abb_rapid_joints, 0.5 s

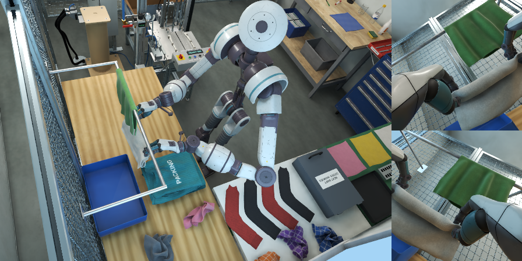R joints 19 19 -30 117 -30 -39 48, 698 -44 275, 81 12 -58, 57 9 82, 7, tips 23 49 152, 29 76 155, 6 76 155. L joints 34 54 -51 119 -36 -45 89, 695 191 272, 80 -11 -59, -58 8 -81, 5, tips 22 -53 150, 29 -79 155, 6 -79 154. Torso joints 569. Base. Camera 1037 852 1669, -39 -41 -82, -87 45 19
T_ROB_R: MoveAbsJ [19.4,19.4,-30.4,117.4,-30.2,-39.3,47.9], vmax, fine, tool0;
T_ROB_R: g_MoveTo 6.9;
T_ROB_R: Set_thumb [23.2,48.7,151.6];
T_ROB_R: Set_index [29.2,75.9,154.9];
T_ROB_R: Set_middle [5.9,76.2,154.5];
T_ROB_L: MoveAbsJ [33.7,53.5,-50.6,119.4,-36.2,-44.7,88.8], vmax, fine, tool0;
T_ROB_L: g_MoveTo 4.9;
T_ROB_L: Set_thumb [22.2,-53.5,150.0];
T_ROB_L: Set_index [29.3,-78.6,154.8];
T_ROB_L: Set_middle [6.3,-78.9,153.7];
Set_torso [568.8];
Set_base [0.0,0.0,0.0];

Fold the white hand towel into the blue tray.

T_ROB_R: MoveAbsJ [19.3,19.4,-30.4,117.4,-30.3,-39.1,48.0], vmax, fine, tool0;
T_ROB_R: g_MoveTo 0.0;
T_ROB_R: Set_thumb [25.4,75.6,139.8];
T_ROB_R: Set_index [29.0,53.8,146.4];
T_ROB_R: Set_middle [6.4,66.1,150.0];
T_ROB_L: MoveAbsJ [33.6,53.5,-50.6,119.3,-36.4,-44.6,88.9], vmax, fine, tool0;
T_ROB_L: g_MoveTo 0.0;
T_ROB_L: Set_thumb [24.8,-76.0,139.7];
T_ROB_L: Set_index [28.9,-57.1,146.9];
T_ROB_L: Set_middle [6.6,-70.5,150.3];
Set_base [6.2,21.4,0.8];
